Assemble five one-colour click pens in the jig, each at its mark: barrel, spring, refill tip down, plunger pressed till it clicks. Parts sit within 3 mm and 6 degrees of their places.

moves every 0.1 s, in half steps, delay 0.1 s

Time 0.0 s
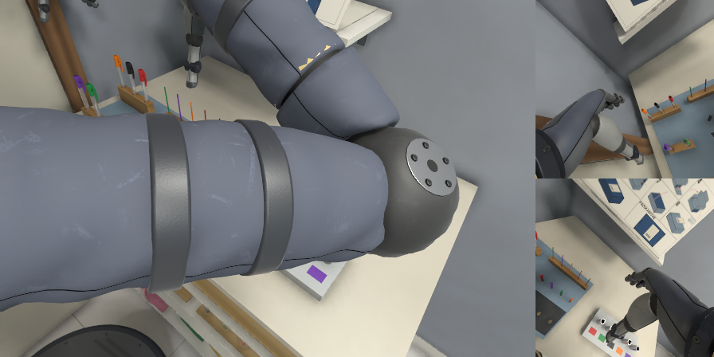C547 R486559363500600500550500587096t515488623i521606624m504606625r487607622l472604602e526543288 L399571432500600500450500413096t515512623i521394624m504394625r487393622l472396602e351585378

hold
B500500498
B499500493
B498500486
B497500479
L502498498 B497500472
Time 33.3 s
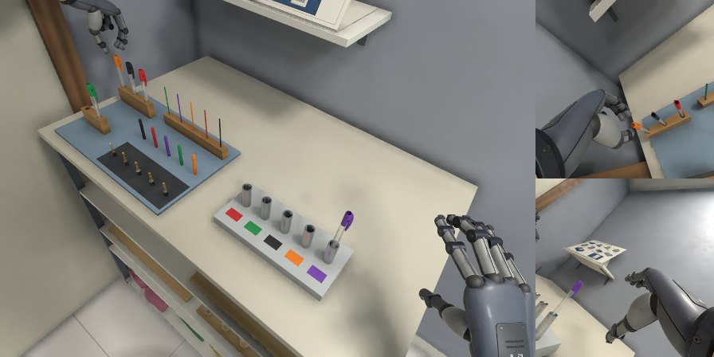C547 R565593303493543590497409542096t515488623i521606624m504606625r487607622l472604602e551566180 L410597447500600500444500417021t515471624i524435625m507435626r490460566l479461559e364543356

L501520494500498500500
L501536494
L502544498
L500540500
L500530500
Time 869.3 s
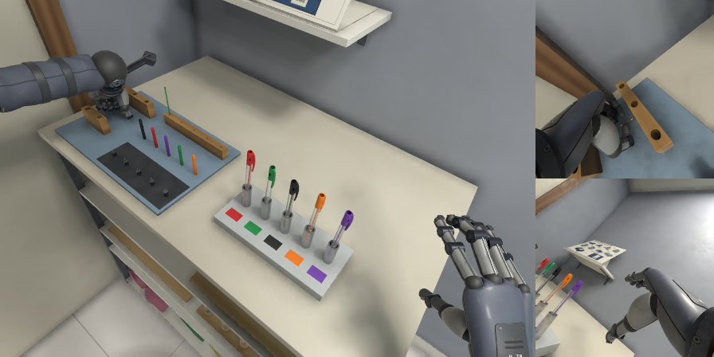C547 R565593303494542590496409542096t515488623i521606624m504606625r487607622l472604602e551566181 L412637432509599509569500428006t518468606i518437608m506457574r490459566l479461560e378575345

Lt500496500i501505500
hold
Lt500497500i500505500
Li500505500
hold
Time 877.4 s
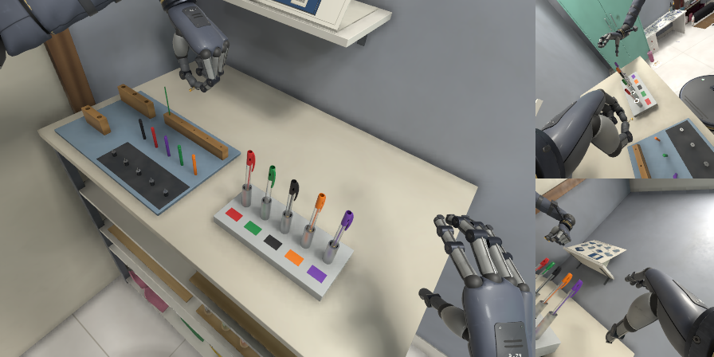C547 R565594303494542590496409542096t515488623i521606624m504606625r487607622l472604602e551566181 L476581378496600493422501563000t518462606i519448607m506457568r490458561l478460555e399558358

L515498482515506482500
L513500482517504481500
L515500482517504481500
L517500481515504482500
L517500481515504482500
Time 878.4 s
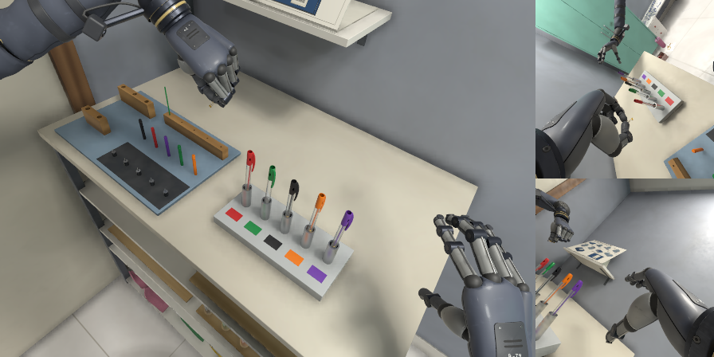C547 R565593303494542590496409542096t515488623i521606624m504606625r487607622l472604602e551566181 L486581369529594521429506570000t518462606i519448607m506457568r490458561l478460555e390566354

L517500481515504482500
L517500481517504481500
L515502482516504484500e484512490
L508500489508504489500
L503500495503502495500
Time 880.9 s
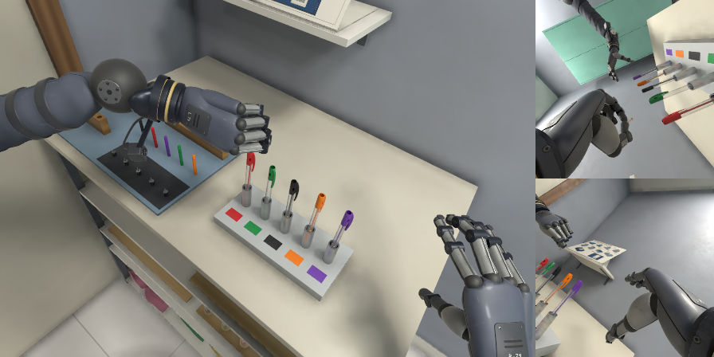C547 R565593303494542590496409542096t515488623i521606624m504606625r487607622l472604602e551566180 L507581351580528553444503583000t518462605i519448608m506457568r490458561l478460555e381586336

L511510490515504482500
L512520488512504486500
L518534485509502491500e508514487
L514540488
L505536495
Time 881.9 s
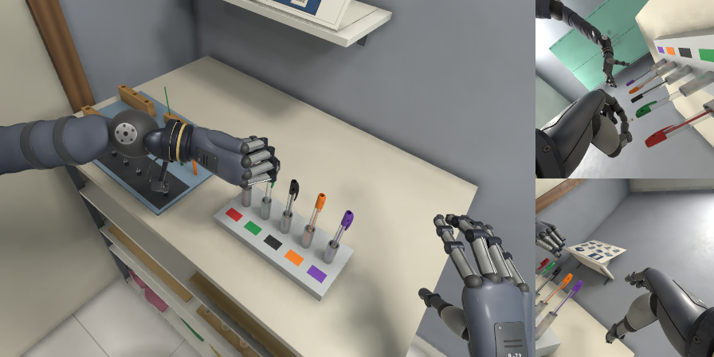C547 R565593303494542590496409542096t515488623i521606624m504606625r487607622l472604602e551566180 L511590347584512553447501585000t517462606i519448608m506457568r490458561l478460555e380588332

L506512499
L504516497498500500500
L500516498
L494512501
L491508505
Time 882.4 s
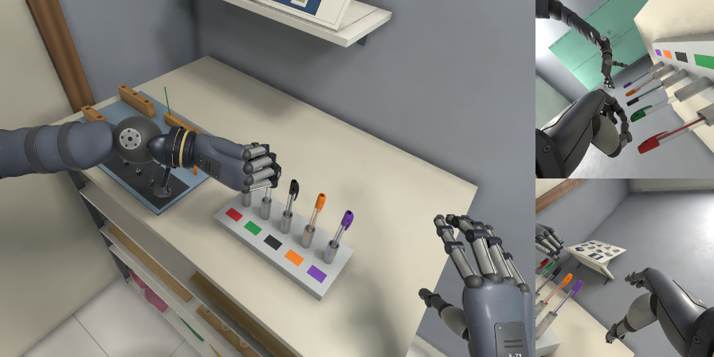C547 R565593303494542590496409542096t515488623i521606624m504606625r487607622l472604602e551566180 L512593347584513553447502585000t517462606i519448608m506457568r490458561l478460555e381589332

L491504505
L492502503
hold
hold
L502498498
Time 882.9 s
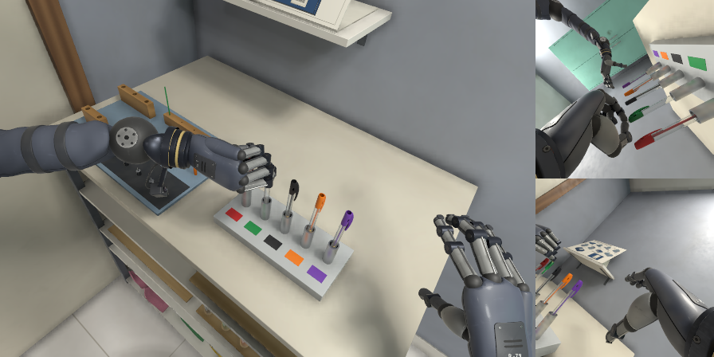C547 R565593303494542590496409542096t515488623i521606624m504606625r487607622l472604602e551566180 L510594348584513553447502585000t517462606i519448608m506457568r490458561l478460555e379589332

hold
L504500499
hold
hold
hold
Lt501499500
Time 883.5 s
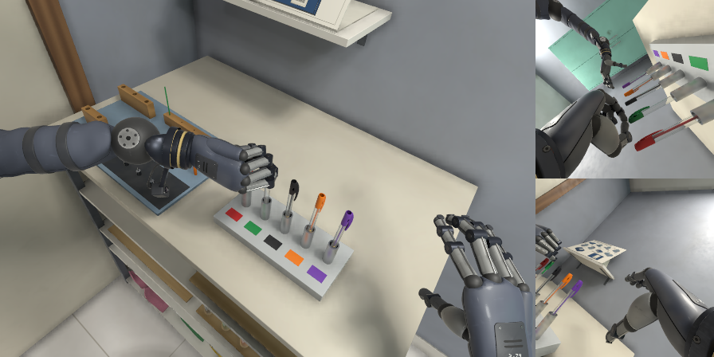C547 R565593303494542590496409542096t515488623i521606624m504606625r487607622l472604602e551566180 L511594348584513553447502585000t517462606i519448608m506457568r490458561l478460555e380589332

Li500502499
Lm500500501r500501501
Lt500499500i500501499m500500502l501500501
Lr500500502
Ll501501501
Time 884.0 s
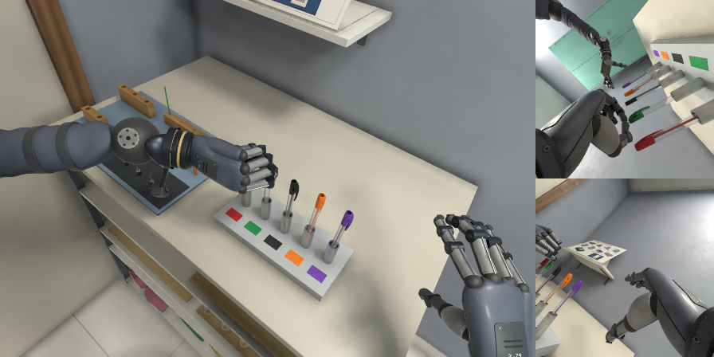C547 R565593303494542590496409542096t515488623i521606624m504606625r487607622l472604602e551566180 L511594348584513553447502585000t518463606i519448608m506457569r490459562l478460556e380589332

Li500501500m500500501r500500501l500501501
hold
Lm500500502l500500501
Lr500500501
hold
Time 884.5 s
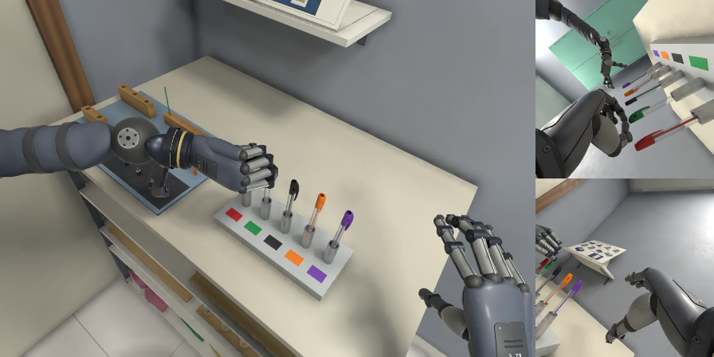C547 R565593303494542590496409542096t515488623i521606624m504606625r487607622l472604602e551566180 L511594348584513553447502585000t518462606i519448608m506457571r490459563l478461557e380589332

L500498500
hold
hold
hold
Lt500500499
Lt500500499i500501500
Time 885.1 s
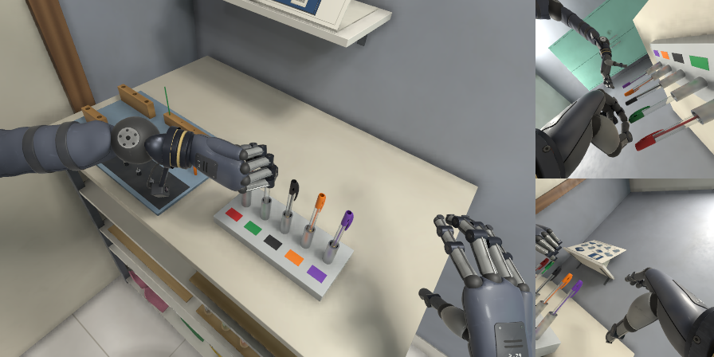C547 R565593303494542590496409542096t515488623i521606624m504606625r487607622l472604602e551566180 L511594348584513553447502585000t518462606i519448608m506457572r490459564l478461558e380589332

Lt500502500i500498500
Lt500503501i500497500
Lt500506501i499492500
Lt500504500i499492500m500500501r500500501l500500501
Lm500500502r500500502
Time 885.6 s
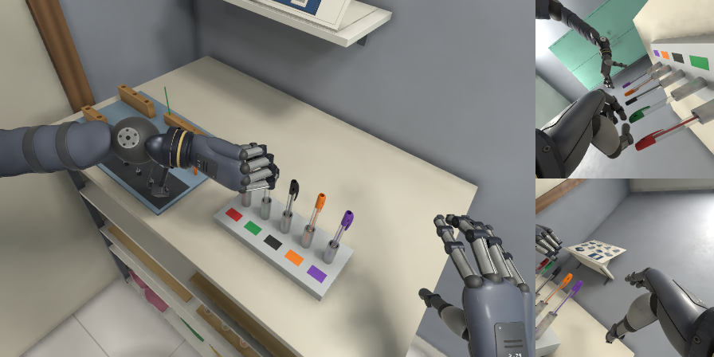C547 R565593303494542590496409542096t515488623i521606624m504606625r487607622l472604602e551566180 L511594348584513553447502585004t518468607i518441608m506457572r490459564l478461558e380589332

Ll500500501
hold
Ll501500501
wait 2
R500490500496500501500
R500480498488500500500 Lr500501500
R500464498480500499500
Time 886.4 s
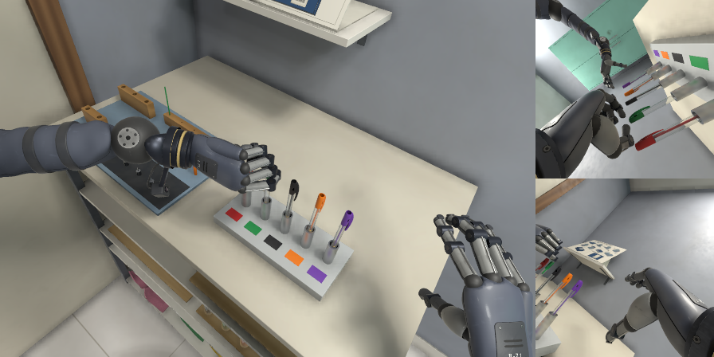C547 R565593303494543590496410543096t515488623i521606624m504606625r487607622l472604602e551565180 L511594348584513553447502585005t518468606i518439608m506457574r490459566l479461560e380589332

R499452496473500498500
R499446496471500498500
R499448496471500498500
R500460498477500497500
R500472498486500498500
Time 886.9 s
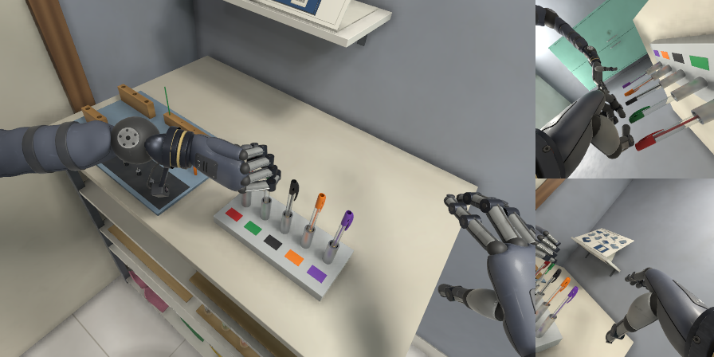C547 R565582302494563578495422563096t515488623i521606624m504606625r487607622l472604602e557548176 L511594348584513553447502585005t518468606i518439608m506457574r490460566l479461560e380589332

R500486498492500501500
hold
hold
hold
R498510502506500499500
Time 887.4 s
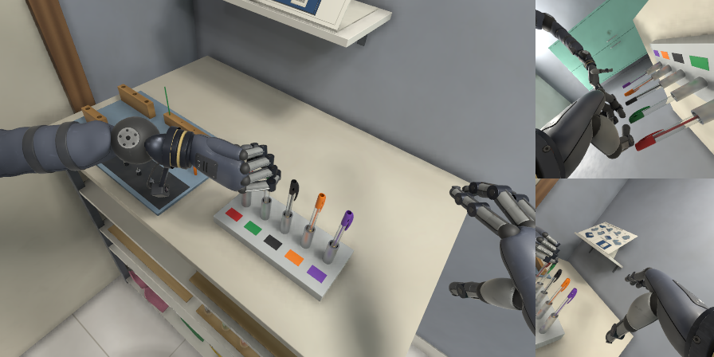C547 R565578301494568573496427568096t515488623i521606624m504606625r487607622l472604602e558542175 L511594348584513553447502585005t518468606i518439608m506457574r490460566l479461560e380589332

R498520502512500500500
R500536502520498501500
R502546502526500500500
R503554504529500502500
R501552504529500502500
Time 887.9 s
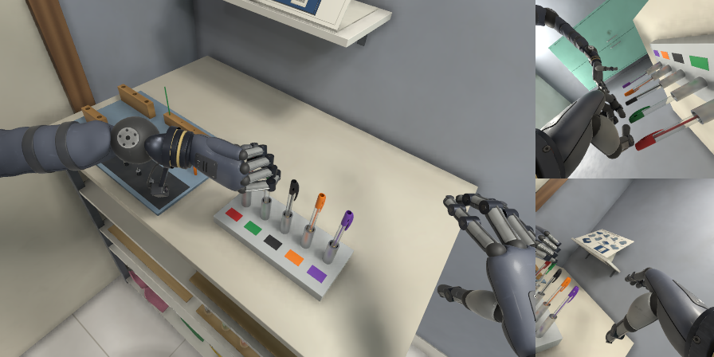C547 R565585302494558581495418558096t515488623i521606624m504606625r487607622l472604602e556553176 L511594348584513553447502585005t518468606i518439608m506457574r490460566l479461560e380589332

R499540504524500500500
R498528502516500502500
hold
R500504500
hold
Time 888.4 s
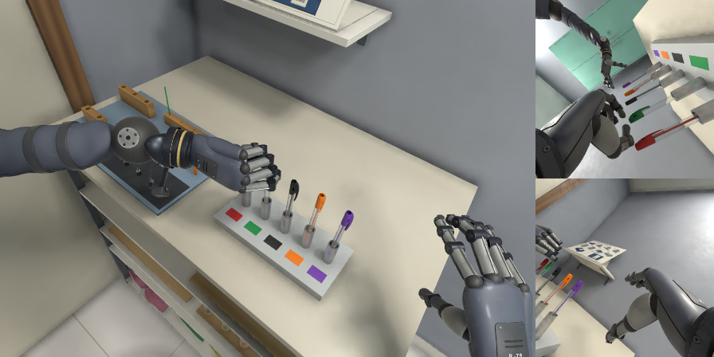C547 R565594303493542591496409542096t515488623i521606624m504606625r487607622l472604602e551566181 L511594348584513553447502585005t518468606i518439608m506457574r490460566l479461560e380589332

hold
L498488500t500502500i500498500
L498472500
L500454500
L500444500
L500450500
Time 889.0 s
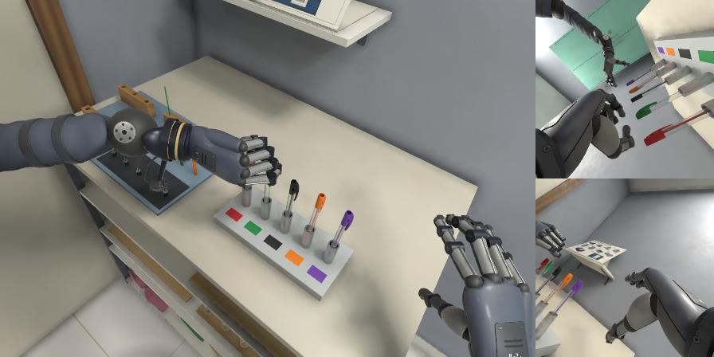C547 R565594303493542590496409542096t515488623i521606624m504606625r487607622l472604602e551566181 L510587348584513553447501585008t518470606i518437608m506457574r490460566l479461560e380587334

L500464500
L500480500
hold
hold
hold
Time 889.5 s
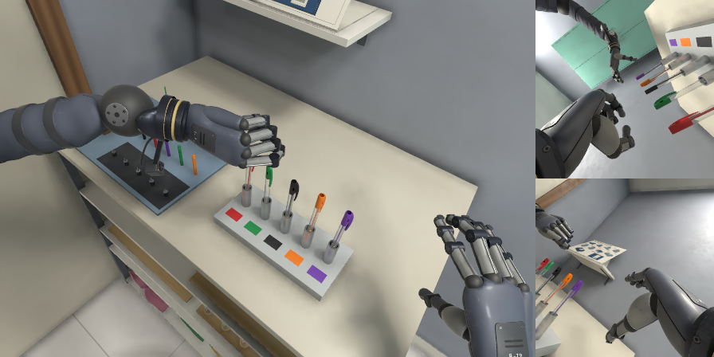C547 R565594303493542590496409542096t515488623i521606624m504606625r487607622l472604602e551566181 L510580348584513553447502585008t518470606i518437608m506457574r490460566l479461560e381587334

L500502498
L501504496500500502500
L503506490501502504500e503496504
L504510485501502508500e503492508
L503514481502502512500e504490512
L503520477500502514500e506492513
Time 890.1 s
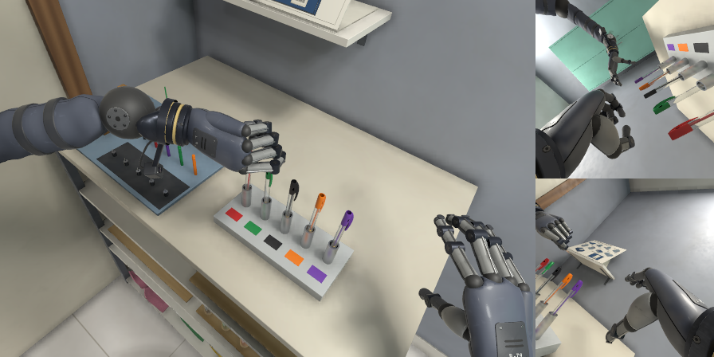C547 R565594303493542590496409542096t515488623i521606624m504606625r487607622l472604602e551566181 L511583345584517552448498585008t518470606i518437608m506457574r490460566l479461560e381586336

L503524477500500516500e506490515
L501524480503496518500e509486517
L500524484505494519500e509482519
L496522488505490518500e509482521
L495520493504486516500e509480523
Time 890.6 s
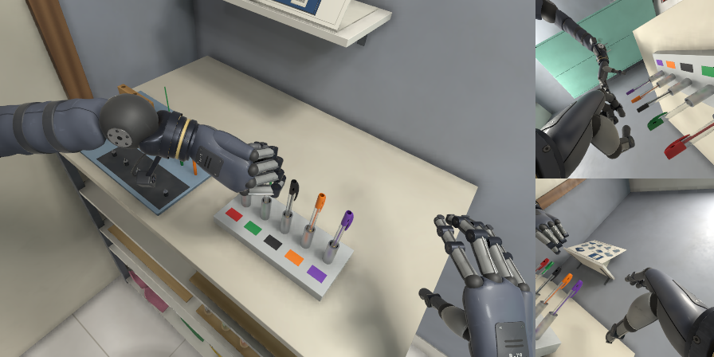C547 R565594303493542590496409542096t515488623i521606624m504606625r487607622l472604602e551566181 L511589340578528556445487583008t518470606i518437608m506457574r490460566l479461560e384582340

L493514497506482511500e509480523
L492506503507480507500e509478523
L491498505506478501500e507478521
L491488507505476495500e507478519
L493482509504478489500e507478519
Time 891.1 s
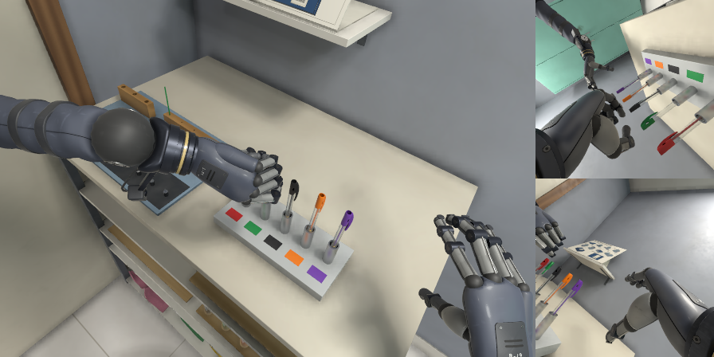C547 R565594303493542590496409542096t515488623i521606624m504606625r487607622l472604602e551566181 L509591341566529570433480572008t518470606i518437608m506457574r490460566l479461560e385578345

L493476507504480485500e507478519
L493472505503482481500e506480515
L494468501501486480500e504484514
L496470499501488480500e504486512
L495472497499492482500e503486510
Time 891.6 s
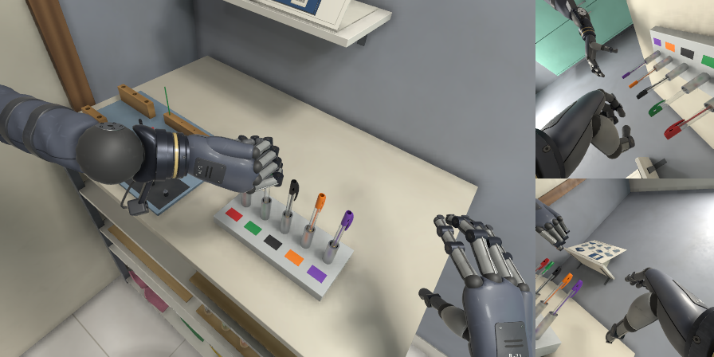C547 R565594303493542590496409542096t515488623i521606624m504606625r487607622l472604602e551566181 L507583343557517580420490559008t518470606i518437608m506457574r490460566l479461560e387572349

L495476497500494484500e501488508
L496482499500496486500e501492506
L498488498501498490500e501496504
hold
hold
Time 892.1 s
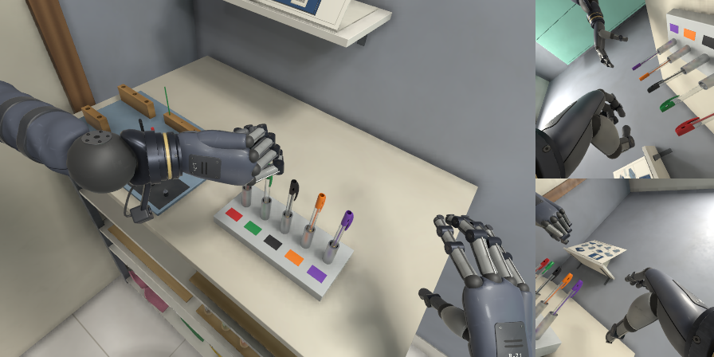C547 R565594303493542590496409542096t515488623i521606624m504606625r487607622l472604602e551566181 L506578342556510582417500556008t518470606i518437608m506457574r490460566l479461560e388570351

L500498500
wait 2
L500512500
L500526500
L500542500
L500550500
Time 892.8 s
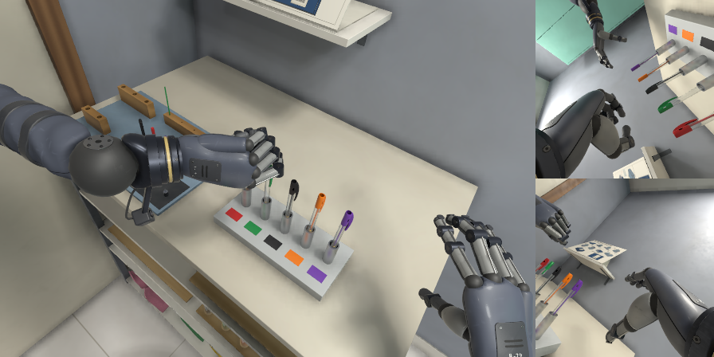C547 R565594303493542590496409542096t515488623i521606624m504606625r487607622l472604602e551566181 L506581342556510582417500556008t518470606i518437608m506457574r490460566l479461560e387571350

L500546498
L500532498
L500516500
hold
hold
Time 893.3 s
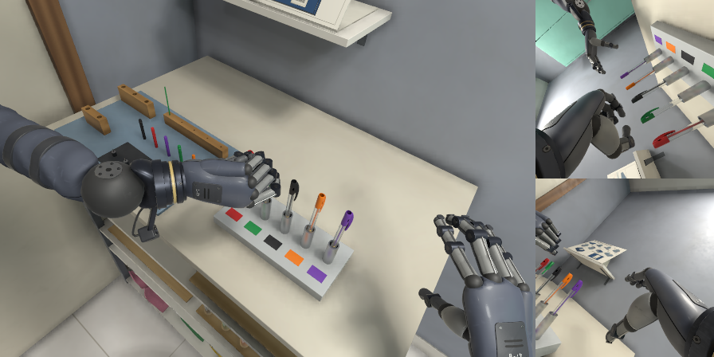C547 R565594303493542590496409542096t515488623i521606624m504606625r487607622l472604602e551566181 L506590342556510582417500556008t518470606i518437608m506457574r490460566l479461560e386576346

hold
L500512500
L500528500
L500546500e500516486
L498562500500498500500e499520482
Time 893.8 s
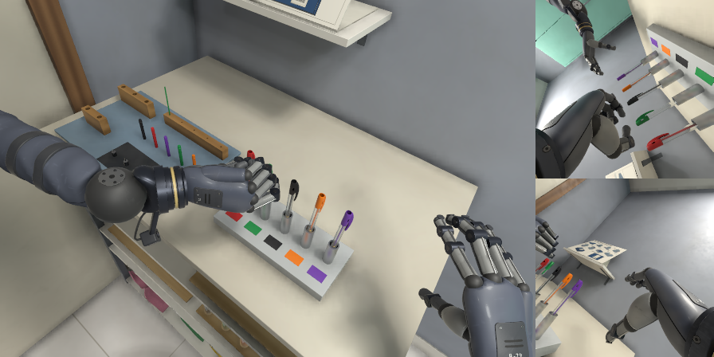C547 R565594303493542590496409542096t515488623i521606624m504606625r487607622l472604602e551566181 L506596342556510583417500556008t518470606i518437608m506457574r490460566l479461560e386578345

L498570500
L500568498
L500552498
L498536500
L500518500
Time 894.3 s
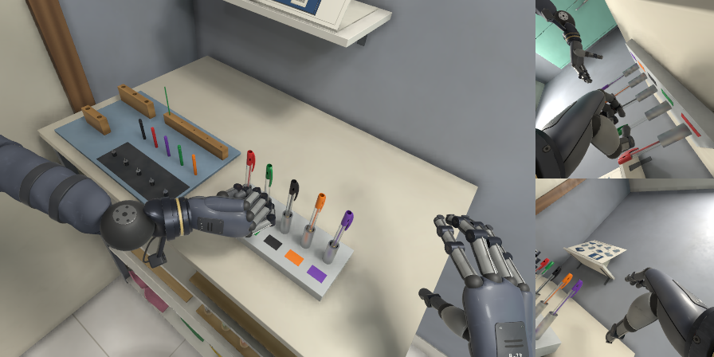C547 R565594303493542590496409542096t515488623i521606624m504606625r487607622l472604602e551566181 L506610342555510583417500555008t518470606i518437608m506457574r490460566l479461560e385583339

hold
hold
hold
L503498508
L508498515
L516500524
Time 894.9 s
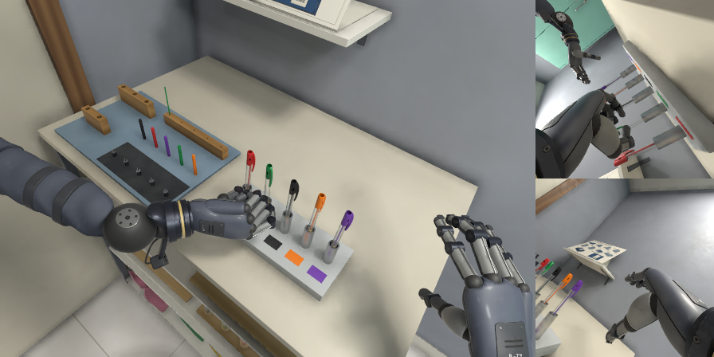C547 R565594303493542590496409542096t515488623i521606624m504606625r487607622l472604602e551566181 L507611344555510583417500555008t518470606i518437608m506457574r490460566l479461560e386584339

L518500528
L516500524500502500500
L511500519
L505498509
hold
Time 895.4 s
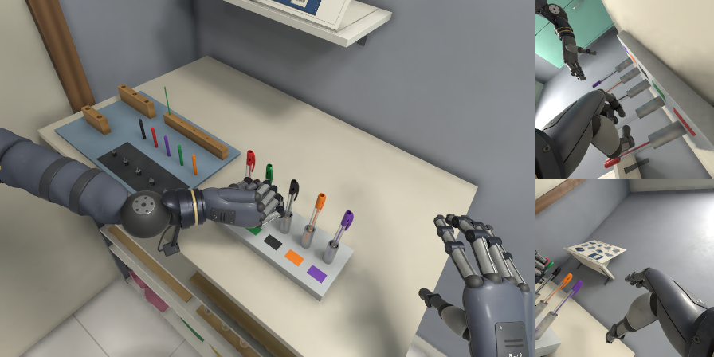C547 R565594303493542590496409542096t515488623i521606624m504606625r487607622l472604602e551566181 L510612349555510583417500556008t518470606i518437608m506457574r490460566l479461560e388583340

hold
Lt500496500i500504500
Lt500495500i500505500
Li500505500
Li501505500
Lt500499500i501505500
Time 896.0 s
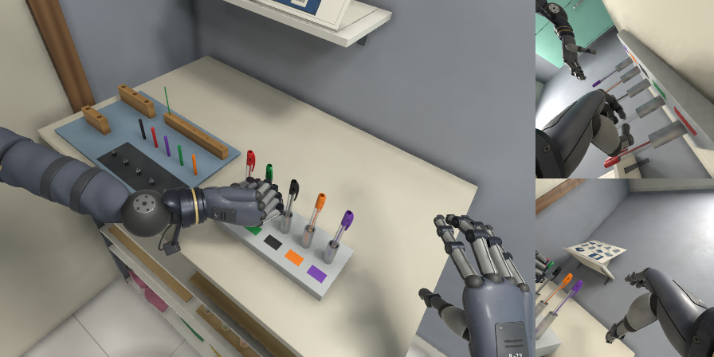C547 R565594303493542590496409542096t515488623i521606624m504606625r487607622l472604602e551566181 L510611349555510583417500556001t518466606i518441608m506457574r490460566l479461560e388583340

Lt500498500i501505500
Lt500501500i500501499
Lt500500499i500502498m500500499r500500499l500500499
Lt500498498i500504497m500500497r500500497l500500497
hold
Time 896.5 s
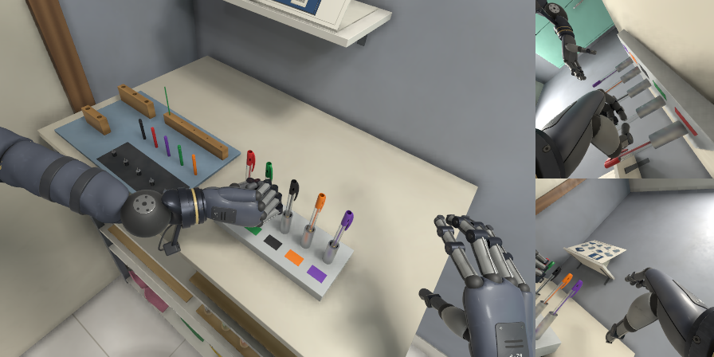C547 R565594303493542590496409542096t515488623i521606624m504606625r487607622l472604602e551566181 L510611349555510583417500556000t518465606i519445608m506457574r490460566l479461559e388583340

Lt501496498m500500497r500500497l501500497
Lm500500497r500500497
Lm500500497r500500497l500499498
L500498500t500497499m500500497r500500497l500500498
L500486500m500500497r500499498l500499498
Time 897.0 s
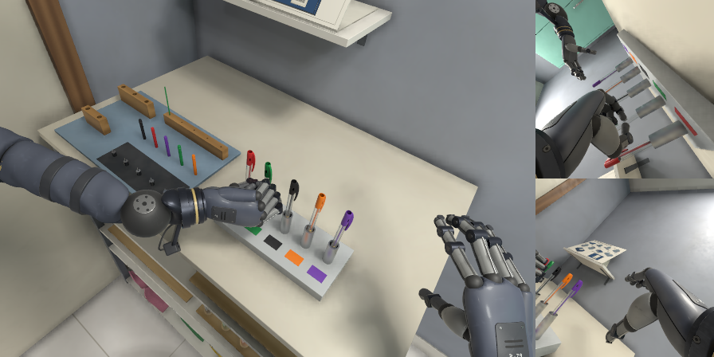C547 R565594303493542590496409542096t515488623i521606624m504606625r487607622l472604602e551566181 L510611349555510583417500556000t518465606i519445608m507457569r490460561l479460555e388583340

L500472500
L500458502
L500452500i501504499m500499498r499499499l500499499e502474524
L500456500
L500464500
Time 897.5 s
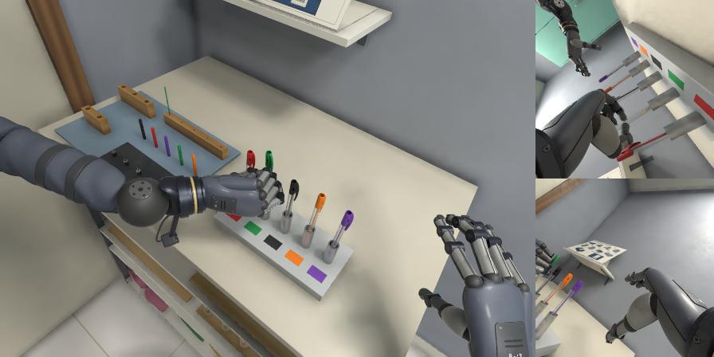C547 R565594303493542590496409542096t515488623i521606624m504606625r487607622l472604602e551566181 L510603349555510583417500556000t518465606i519445608m507456565r490459559l479459553e388580344

L500480500t500496498i500504498r500499499
L500492500
hold
Lt501495498
L500498500t501496498
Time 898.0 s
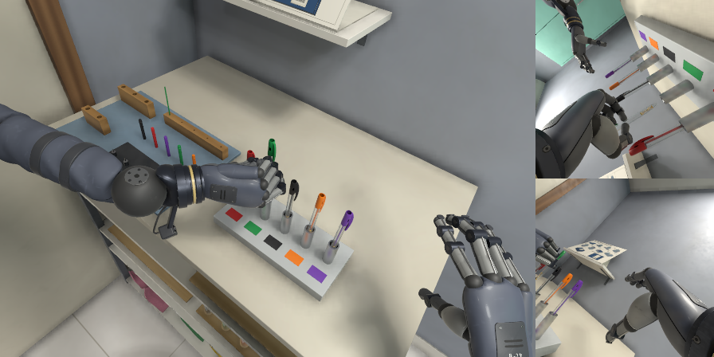C547 R565594303493542590496409542096t515488623i521606624m504606625r487607622l472604602e551566181 L510599349555510583417500556000t517465606i519446608m507456564r490458558l478459552e389577346

L500486500
L500468500i501504498
L500442500
L498422502
L491412509498498500500e499448536
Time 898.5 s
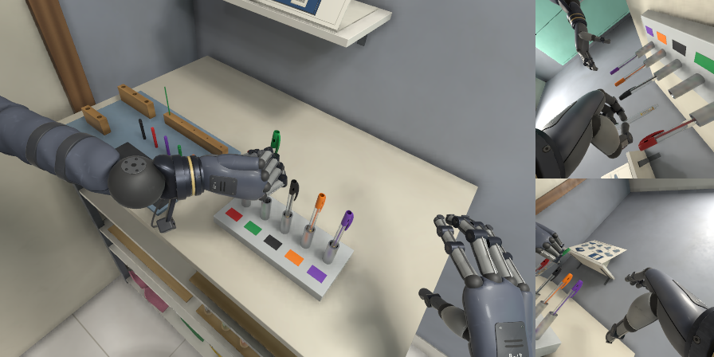C547 R565594303493542590496409542096t515488623i521606624m504606625r487607622l472604602e551566181 L510592349555510583417500556000t518464606i519446608m507456564r490458558l478459552e389574348

L483414519496494501500
L483440523490486499500
L487470520482476501500
L487486520478470501500
L485490524476470500500
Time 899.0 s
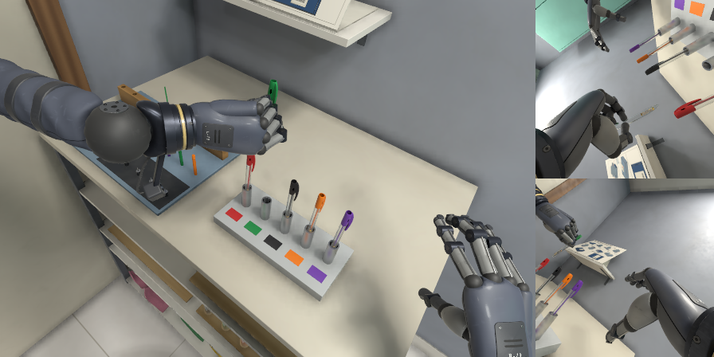C547 R565593303493542590496409542096t515488623i521606624m504606625r487607622l472604602e551566181 L506574354544519587411505544000t518464606i519446608m507456564r490458558l478459552e391565354

L480494529476470500500
L476494532478470499500
L477494534478470501500
L477494536478470501500e515494504
L477494536478470499500e515492504
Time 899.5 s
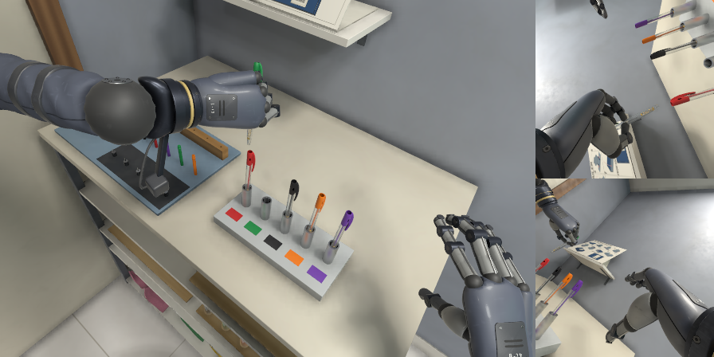C547 R565594303493542590496409542096t515488623i521606624m504606625r487607622l472604602e551566181 L500573362522537590402511519000t518464606i519446608m507456564r490458558l478459552e394566354

L477494536476470500500
L477496536476470502500
L477494536478470501500
L475496536478470499500
L475496538478470499500
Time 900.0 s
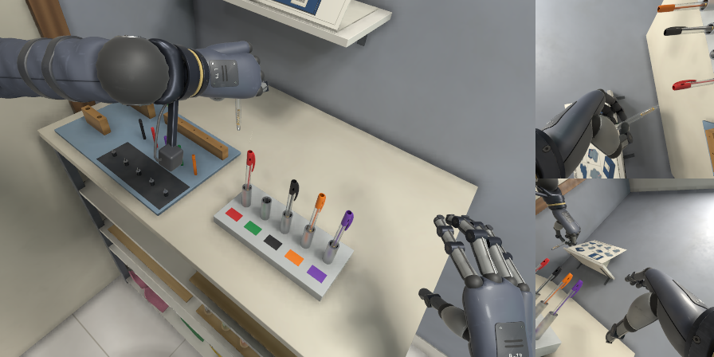C547 R565594303493542590496409542096t515488623i521606624m504606625r487607622l472604602e551566181 L493573371498556583401511490000t518464606i519446608m507456564r490458558l478459552e397564355

L476498540478470501500
L476498540478470501500
L474500542476470502500
L472502543476470500500
L470504543479470497500
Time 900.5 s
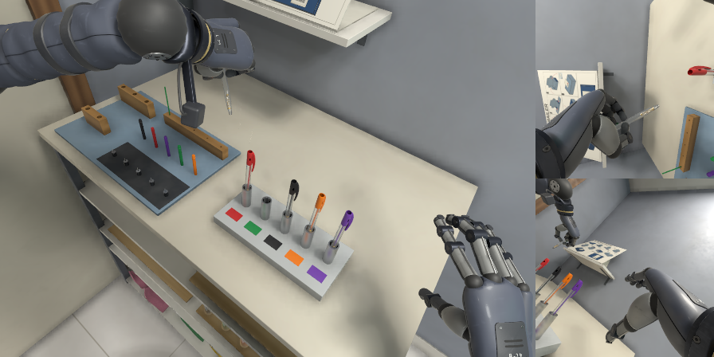C547 R565594303493542590496409542096t515488623i521606624m504606625r487607622l472604602e551566181 L486573381476572565408505461000t518464606i519446608m507456564r490458558l478459552e400563356

L470504543481470497500
L472506541483470492500
L473506538484468488500e496496503
L471510539486468488500
L470510541486468488500
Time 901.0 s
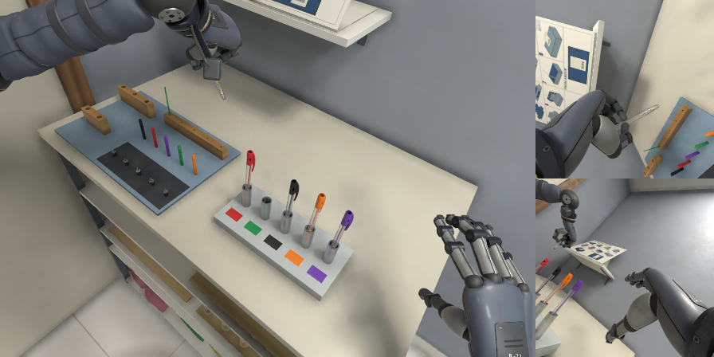C547 R565594303493542590496409542096t515488623i521606624m504606625r487607622l472604602e551566181 L478575391466584542423501436000t518464606i519446608m507456564r490458558l478459552e401562356

L470512541486468488500
L468512543486468486500
L468516543486470486500
L466518543486470488500
L466516543486468488500
